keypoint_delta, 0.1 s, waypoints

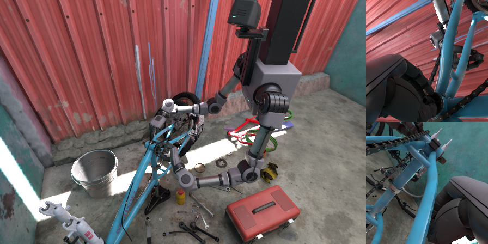R -161 889 924, -26 90 -34, -38 -42 -83, 0, tips 14 39 123, 21 49 125, 5 49 124, -11 41 60, -27 38 55. L -109 795 730, -91 2 41, -36 42 -83, 13, tips 16 -35 123, 22 -66 125, 5 -62 123, -11 -40 65, -27 -38 59. Base. Camera 1335, 1 64 77, 100 -1 0

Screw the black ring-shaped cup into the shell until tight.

R501500500501502504498498496t501503499i500502500m500499500r500500500l500500500 L497500502505493509495505487t504464481i498524491m500515494r500500496l500500498 B500500500
